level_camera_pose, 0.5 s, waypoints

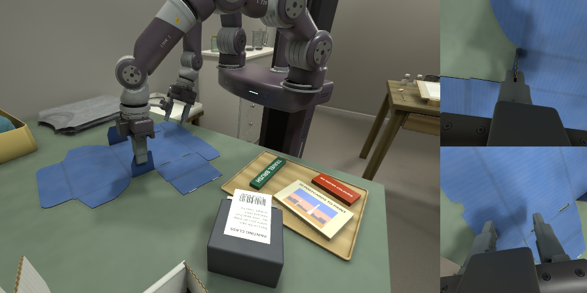R -165 321 724, -29 89 -36, -84 -41 -35, 53. L -211 323 470, -7 100 -6, -65 0 76, 2. Base. Camera 379, 1 52 86, 100 -2 0
R459580431471589464416459465053 L447581367493600494435500576002 B500500500

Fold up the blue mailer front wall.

R468583434466581452437443448057 L447578367497600498436500576000
